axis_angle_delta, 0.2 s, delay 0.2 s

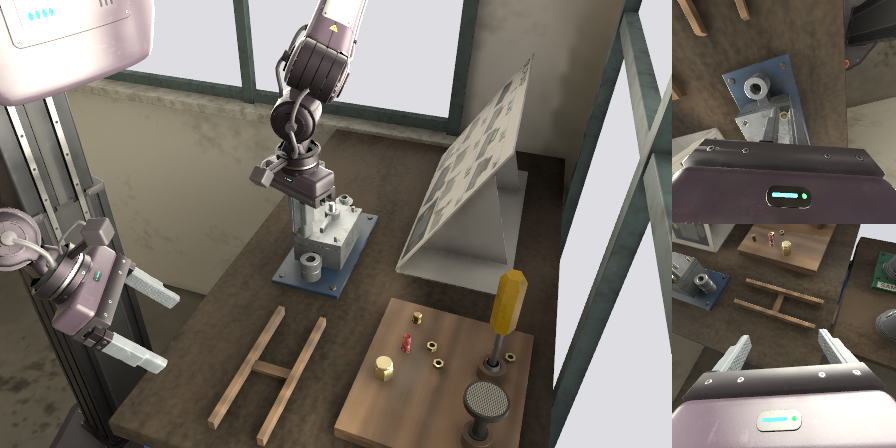R 328 -111 937, 52 44 -73, 64 -77 0, 98. L 306 205 895, 0 0 -100, -100 10 0, 12. Base. Camera 788 -380 1463, -46 66 -60, 82 58 0

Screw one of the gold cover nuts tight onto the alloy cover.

right position: 0.0 0.0 0.0
left position: 0.0 0.0 0.1; rotation: -0.01 0.01 -1.00 40.0; gripper: 0.0
